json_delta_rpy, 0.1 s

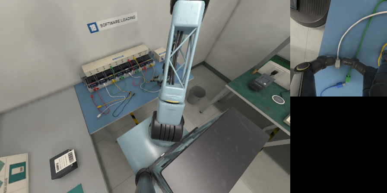R 409 -328 819, 7 1 -100, 97 22 8, 15, tips 0 -20 158, 30 125 157, 0 18 160, -30 125 156. Base. Camera -3 163 1630, 44 -31 -85, -57 -82 0

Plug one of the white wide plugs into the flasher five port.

{"arm": {"position": {"x": -1.0, "y": -0.3, "z": -3.9}}}
